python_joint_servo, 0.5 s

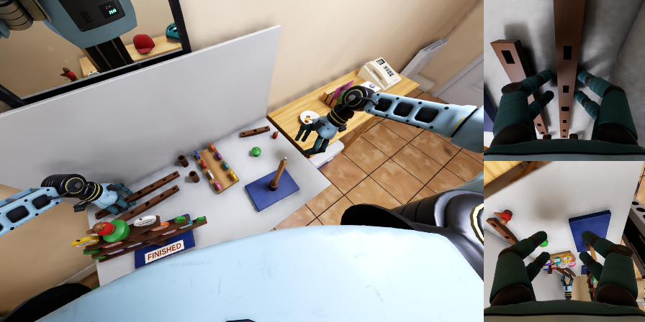R joints 89 83 -110 102 -68 62 10, 413 -341 150, 1 42 -91, -100 2 -1, 49, tips 19 -33 131, 19 33 131, -19 32 131, -19 -32 131. L joints 60 74 -97 93 -91 49 36, 408 389 20, 5 -16 -99, 94 34 -1, 34, tips 19 25 131, 19 -25 131, -19 -25 131, -19 25 131. Torso joints 780. Base. Head -14 60. Camera 117 -16 663, 48 -12 -87, -24 -97 0
right.servo_j([1.558, 1.445, -1.920, 1.780, -1.193, 1.090, 0.178])
right.gripper.move(0.049)
right.move_thumb(0.019, -0.033, 0.131)
right.move_index(0.019, 0.033, 0.131)
right.move_middle(-0.019, 0.032, 0.131)
right.move_ring(-0.019, -0.032, 0.131)
left.servo_j([1.055, 1.299, -1.695, 1.618, -1.592, 0.856, 0.628])
left.gripper.move(0.034)
left.move_thumb(0.019, 0.025, 0.131)
left.move_index(0.019, -0.025, 0.131)
left.move_middle(-0.019, -0.025, 0.131)
left.move_ring(-0.019, 0.025, 0.131)
torso.move(0.780)
base.move(0.000, 0.000, 0.000)
head.move(-0.243, 1.049)

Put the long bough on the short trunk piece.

right.move_thumb(0.019, -0.033, 0.132)
left.servo_j([1.055, 1.299, -1.695, 1.618, -1.593, 0.855, 0.629])
left.gripper.move(0.006)
left.move_thumb(0.019, 0.016, 0.131)
left.move_index(0.019, -0.017, 0.131)
left.move_middle(-0.019, -0.017, 0.131)
left.move_ring(-0.019, 0.016, 0.131)
